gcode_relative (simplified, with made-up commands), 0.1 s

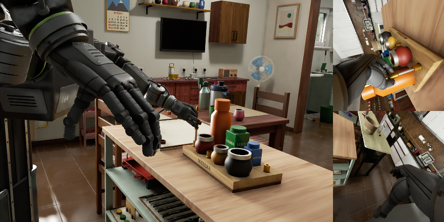R 355 -422 314, 2 1 -100, 98 -18 1, 81, tips 13 -17 100, 18 95 101, 3 95 102, -10 96 99, -24 93 82. L 451 375 132, 70 43 -57, -54 84 -2, 14, tips 11 -26 104, 21 -52 105, 3 -52 106, -8 -36 47, -18 -35 43. Base. Camera 458 -749 426, -11 97 -21, 99 12 4

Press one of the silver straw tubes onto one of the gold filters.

T2 G91 G1 X0.1 Y0.3 Z11.1 A0.0 B0.0 C0.0 S32.7
T2 M100 (thumb) 0.3 3.9 0.0
T2 M100 (index) -0.3 -3.4 0.0
T2 M100 (middle) 0.6 -3.4 -0.5
T2 M100 (ring) 0.0 0.1 1.1
T2 M100 (little) 0.0 0.1 1.0
